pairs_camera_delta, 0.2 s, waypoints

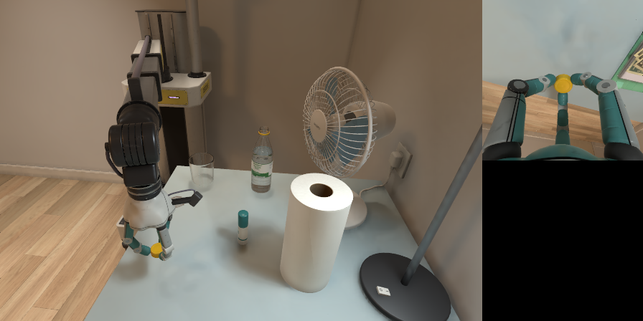R -178 185 568, -2 86 51, -27 49 -83, 27, tips 0 -21 146, 20 12 146, -18 11 146. Camera 1279, 1 -85 -52

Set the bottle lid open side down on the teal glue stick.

position x=+1 y=-24 z=-15 rotation rx=-0.8 ry=+0.1 rz=+0.0 grip=-14 thumb thumb_x=+0 thumb_y=+5 thumb_z=-2 index index_x=-6 index_y=-4 index_z=-2 middle middle_x=+5 middle_y=-3 middle_z=-2
